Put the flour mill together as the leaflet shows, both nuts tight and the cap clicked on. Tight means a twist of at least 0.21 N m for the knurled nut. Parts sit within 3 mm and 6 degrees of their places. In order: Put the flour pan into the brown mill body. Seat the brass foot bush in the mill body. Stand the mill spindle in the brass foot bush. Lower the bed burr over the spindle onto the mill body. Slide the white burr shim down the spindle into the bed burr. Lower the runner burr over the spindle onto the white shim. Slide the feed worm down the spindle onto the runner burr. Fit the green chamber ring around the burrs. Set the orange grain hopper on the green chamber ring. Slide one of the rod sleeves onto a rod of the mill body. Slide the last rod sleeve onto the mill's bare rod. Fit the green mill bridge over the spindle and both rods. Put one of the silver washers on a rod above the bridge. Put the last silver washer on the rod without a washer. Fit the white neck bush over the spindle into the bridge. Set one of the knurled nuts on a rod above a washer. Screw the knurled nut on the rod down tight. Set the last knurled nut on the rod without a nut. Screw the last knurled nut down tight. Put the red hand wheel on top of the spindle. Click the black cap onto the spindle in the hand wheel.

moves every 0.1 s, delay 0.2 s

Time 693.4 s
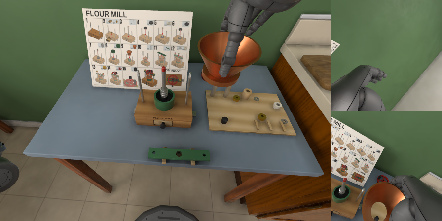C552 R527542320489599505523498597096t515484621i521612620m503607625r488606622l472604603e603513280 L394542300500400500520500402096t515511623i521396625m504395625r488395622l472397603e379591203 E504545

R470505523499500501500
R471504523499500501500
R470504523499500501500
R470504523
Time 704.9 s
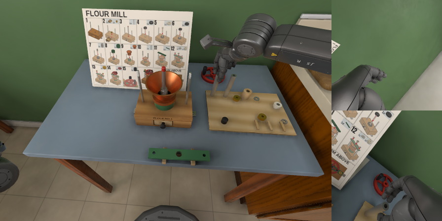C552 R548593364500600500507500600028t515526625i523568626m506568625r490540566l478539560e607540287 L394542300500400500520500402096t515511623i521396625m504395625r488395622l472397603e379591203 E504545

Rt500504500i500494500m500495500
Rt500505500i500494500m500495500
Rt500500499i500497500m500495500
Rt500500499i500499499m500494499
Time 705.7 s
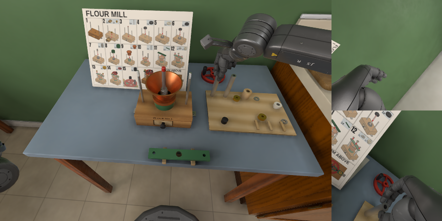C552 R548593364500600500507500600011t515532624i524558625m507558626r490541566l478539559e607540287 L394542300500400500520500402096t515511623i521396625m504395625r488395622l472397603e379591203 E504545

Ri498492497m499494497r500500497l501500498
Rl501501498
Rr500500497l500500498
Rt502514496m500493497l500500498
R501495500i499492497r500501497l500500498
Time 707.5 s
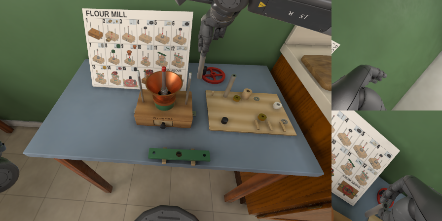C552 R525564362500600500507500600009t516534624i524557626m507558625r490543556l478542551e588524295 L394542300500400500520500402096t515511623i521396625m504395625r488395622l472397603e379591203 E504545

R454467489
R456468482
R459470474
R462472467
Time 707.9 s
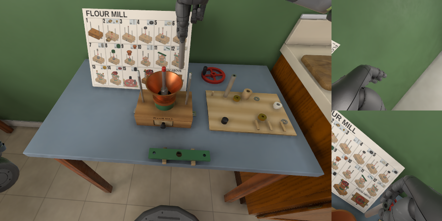C552 R507552360500600500507500600009t516534624i524557626m507559625r490543556l478542551e573516297 L394542300500400500520500402096t515511623i521396625m504395625r488395622l472397603e379591203 E504545

R464476466
R465482469
R468491478
R469500488
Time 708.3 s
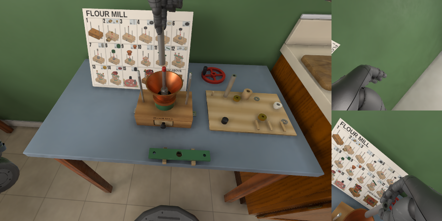C552 R494543350500600500507500600009t516534624i524557626m507558625r490543556l478542551e565511295 L394542300500400500520500402096t515511623i521396625m504395625r488395622l472397603e379591203 E504545

R474505496
R480506500
R488504501
hold
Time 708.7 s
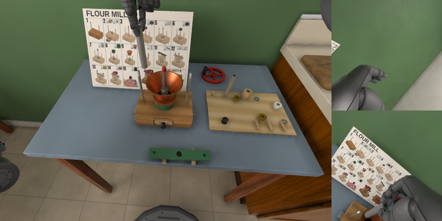C552 R481542344500600500507500600009t516534624i524557626m507559625r490543556l478542551e554509295 L395542300500400500520500402096t515511623i521396625m504395625r488395622l472397603e379591203 E504545

hold
hold
hold
R500501500
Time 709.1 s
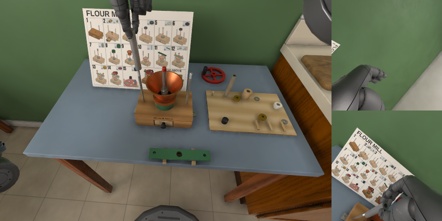C552 R479543344500600500507500600009t516534624i524557626m507559625r490543556l478542551e552509295 L395542300500400500520500402096t515511623i521396625m504395625r488395622l472397603e379591203 E504545

R500503501
R500504501t500517494
R500504501
R500504500
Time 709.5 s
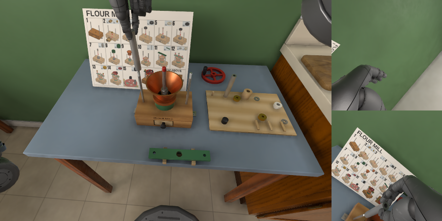C552 R479544344500600500507500600009t516534624i524557626m507559625r490543556l478542551e552510295 L395542300500400500520500402096t515511623i521396625m504395625r488395622l472397603e379591203 E504545

R501504500
R502504500
R503505500500500501500
R503505500500500502500
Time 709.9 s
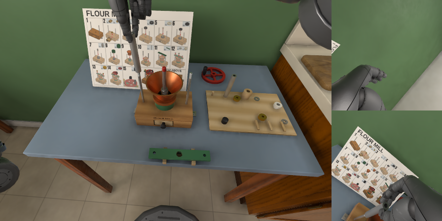C552 R479546345500600500507500600009t515534624i524557626m507559625r490543556l478542551e552511295 L395542300500400500520500402096t515511623i521396625m504395625r488395622l472397603e379591203 E504545

R503505500
R503505500500500502500
R502505499
R502505499
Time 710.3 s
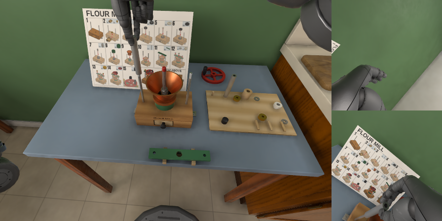C552 R479548345498600500507500600009t515534624i524557626m507559625r490543556l478542551e554512296 L395542300500400500520500402096t515511623i521396625m504395625r488395622l472397603e379591203 E504545

R502505500
R501506499501500500500
R501506499
R501505497502500500500
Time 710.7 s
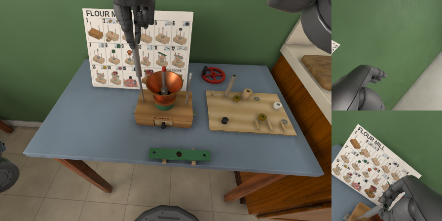C552 R479551345497600500507500600009t515534624i524557626m507559625r490543556l478542551e555513297 L395542300500400500520500402096t515511623i521396625m504395625r488395622l472397603e379591203 E504545

R501503497
R501502497
hold
hold
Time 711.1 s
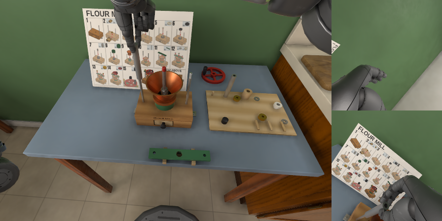C552 R479553344497600502507498600009t515534624i524557626m507559625r490543556l478542551e556513297 L395542300500400500520500402096t515511623i521396625m504395625r488395622l472397603e379591203 E504545

hold
R501506500e499500500
R501514500
R501523499
R501528499
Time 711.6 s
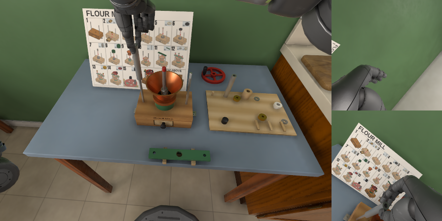C552 R479553344497600502507498600009t515534624i524557626m507559625r490543556l478542551e556513297 L395542300500400500520500402096t515511623i521396625m504395625r488395622l472397603e379591203 E504545

R501530500501500500500
R501531500
R501530499
R501530499
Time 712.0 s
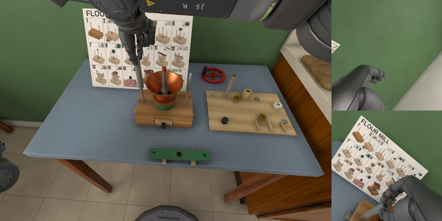C552 R479565344497600503507498600009t515534624i524557626m507559625r490543556l478542551e557518299 L395542300500400500520500402096t515511623i521396625m504395625r488395622l472397603e379591203 E504545

R501526500
R501522500
R501516500
R501512499
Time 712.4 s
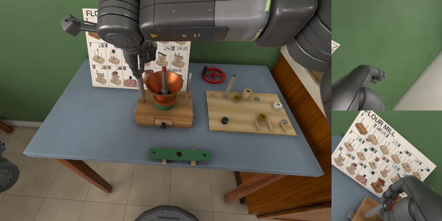C552 R479576344498600503507497600009t515534624i524557626m507559625r490543556l478542551e557523301 L395542300500400500520500402096t515511623i521396625m504395625r488395622l472397603e379591203 E504545

hold
R501502499
hold
hold
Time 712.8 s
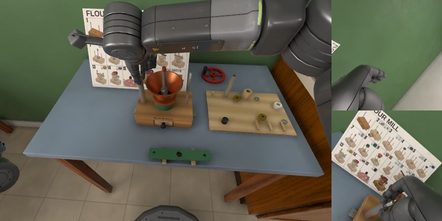C552 R479580344498600503507497600009t515534624i524557626m507559625r490543556l478542551e557525302 L395542300500400500520500402096t515511623i521396625m504395625r488395622l472397603e379591203 E504545

R501499500t500508497i499495498m499496498
Rt500501500i500499500m500499500
Rt500499500i500501500m500501500
Rt500499500i500502500m501502500
Rt500499500i500502500m500502500
Rt500498500i500503500m500503500
Rt500492500i499510500m500508500r500498503l500499501
Rt500493500m500507500r500497504l501498505
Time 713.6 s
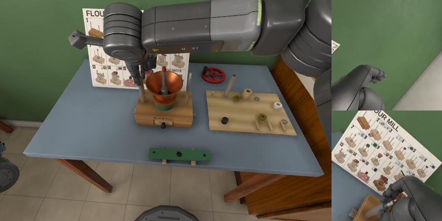C552 R479580344498600503507497600014t515531624i524559626m507561625r490543556l478542551e557525302 L395542300500400500520500402096t515511623i521396625m504395625r488395622l472397603e379591203 E504545

Rt500496500i500506500m500504500r500498506l500499504
Rr500500504l500499502
Rr500500502l500500502
Ri500499499r500500502
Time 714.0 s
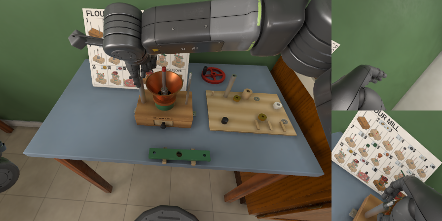C552 R479580344498600503507497600029t515525624i523569626m507568625r490540560l478540555e557525302 L395542300500400500520500402096t515511623i521396625m504395625r488395622l472397603e379591203 E504545

Rr500499503
Rr500500502l501500502
R501495500r500500502
R501488500l500500502
R501479499
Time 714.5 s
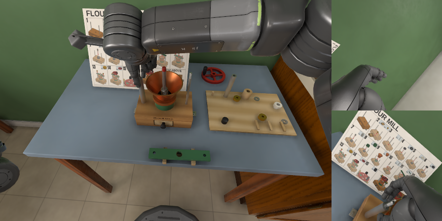C552 R479580344498600503507497600028t515525625i524568625m507568625r490540565l478540557e557525302 L395542300500400500520500402096t515511623i521396625m504395625r488395622l472397603e379591203 E504545

R501473499
R503470499
R506470501
R515473503t500497500i500503500m500503500
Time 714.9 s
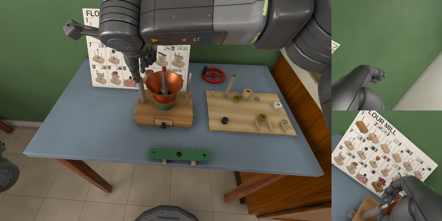C552 R479573344497600503507497600028t515525625i524568625m507568625r490540566l478540559e557520300 L395542300500400500520500402096t515511623i521396625m504395625r488395622l472397603e379591203 E504545

R527474506
R541477509t500498500
R550481511499500499500
R554488512
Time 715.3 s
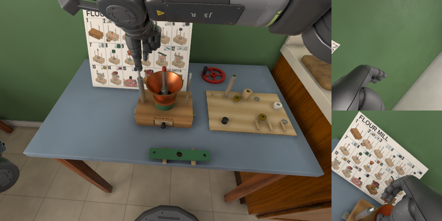C552 R484564345498600503507497600033t515523625i524570625m507570625r490540566l478540559e561517299 L395542300500400500520500402096t515511623i521396625m504395625r488395622l472397603e379591203 E504545

R555497512
R555507512
R555514512
R556518512499500499500
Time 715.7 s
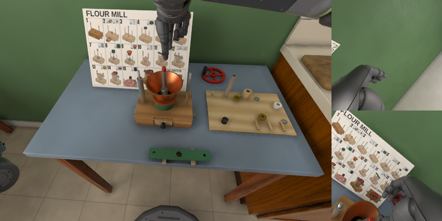C552 R503559349498600502507498600034t515522625i524571625m507571625r490540566l478540559e577517296 L394542300500400500520500402096t515511623i521396625m504395625r488395622l472397603e379591203 E504545

R556520512
R556521512
R556520512
R556520512
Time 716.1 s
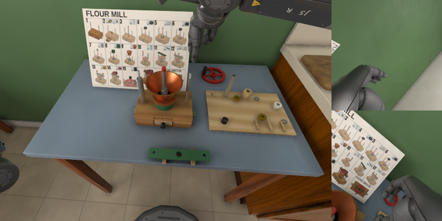C552 R526566355499600501507499600034t515522625i524571625m507571625r490540566l478540559e596525291 L394542300500400500520500402096t515511623i521396625m504395625r488395622l472397603e379591203 E504545

R555520512499500499500l501499500e530514483
R554520512e527513482
R553519512
R545520510
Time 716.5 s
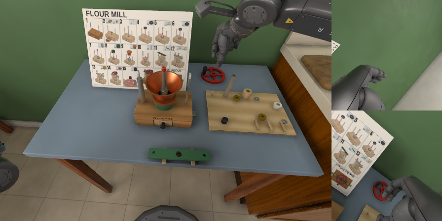C552 R546574359500600500507500600034t515522624i524571625m507571625r490540566l479539559e608530284 L394542300500400500520500402096t515511623i521396625m504395625r488395622l472397603e379591203 E504545

R533522507
R517521503
R507518501
R501511500
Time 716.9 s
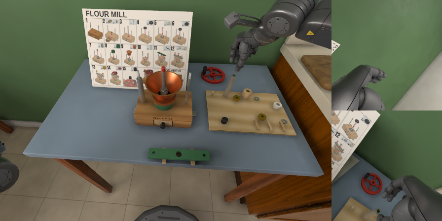C552 R561582363500600500507500600034t515522624i524571625m507571625r490540566l479539559e614536280 L394542300500400500520500402096t515511623i521396625m504395625r488395622l472397603e378591203 E504545

R500506499
hold
hold
R501499500
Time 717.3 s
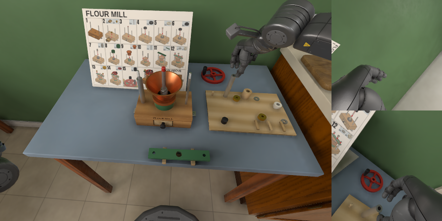C552 R562587363500600500507500600034t515522624i524571625m507571625r490540566l479539559e615537280 L394542300500400500520500402096t515511623i521396625m504395625r488395622l472397603e379591203 E504545

R501500500t500503500i500499500m500498500
R501506500t500504499
R500513500t501509498i500497500m499496499r500500498l500501499
R500517500t500501500i500501500m500499500r500501500l500500501
R500516500t500505499i500498499m500497499r500500499l500500499
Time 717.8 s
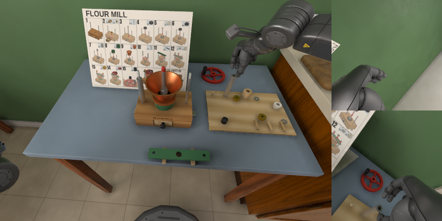C552 R562588363500600500507500600029t515525624i524570625m507569625r490540566l479539559e615538280 L394542300500400500520500402096t515511623i521396625m504395625r488395622l472397603e379591203 E504545

R500510500t500496501i500499500m500501500r500500501l500500501
Rt500497501i500499501
hold
Rt500502500i500499500m500498500
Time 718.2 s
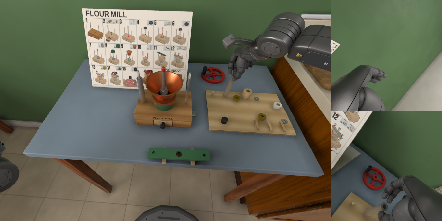C552 R562593363500600500507500600026t515528624i524568625m506568625r490540565l479539559e615540280 L394542300500400500520500402096t515511623i521396625m504395625r488395622l472397603e379591203 E504545

Rt500505500i500494500m500496501
Rt500505500
Rt500504500i500495500m500496500
Rt500504500i500494500m500494500
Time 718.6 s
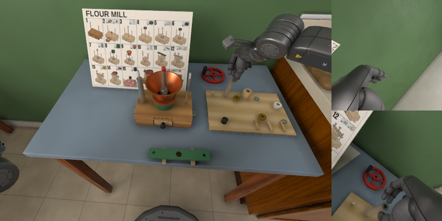C552 R562593363500600500507500600020t515529624i524564626m506565626r490540566l479539560e615540281 L394542300500400500520500402096t515511623i521396625m504395625r488395622l472397603e379591203 E504545

Rt500504500i500494500
Rt500504500i500494500m500495500
Rt500499500i500499500m500494500
Rt500504499i499497499m500498499
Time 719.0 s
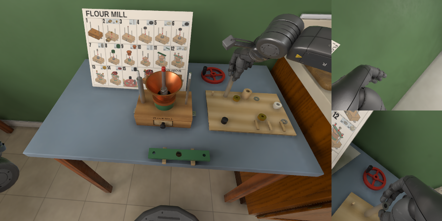C552 R562593363500600500507500600012t515532625i524559626m506560626r490540566l479539560e615540281 L394542300500400500520500402096t515511623i521396625m504395625r488395622l472397603e379591203 E504545

Rt501512497i499494498m500497498r500500498l500500498
Rt501516495i499493497m500496497r500500497l501500497
Ri499494498r500500497
Ri499493498m499493497r500500497l501501497
